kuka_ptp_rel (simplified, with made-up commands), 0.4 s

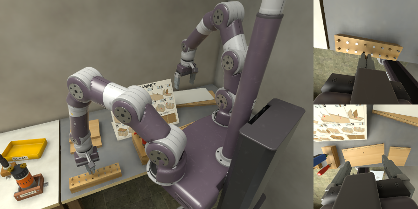R joints 15 5 15 115 0 40 -3, 383 -275 1124, 8 -2 -100, -21 -98 0, 94. L joints 22 43 23 99 0 15 -44, 406 331 893, 1 0 -100, -36 -93 0, 6. Torso joints 796. Base. Camera -228 487 1659, 61 -55 -57, -68 -74 -2

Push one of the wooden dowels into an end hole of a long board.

R: PTP_REL {A1 -0.04, A2 0.02, A3 -0.01, A4 -0.02, A5 -0.02, A6 0.02, A7 0.06}
L: PTP_REL {A1 -9.74, A2 -14.20, A3 0.10, A4 11.86, A5 -0.28, A6 2.21, A7 2.22}
L: GRIP(0.0)
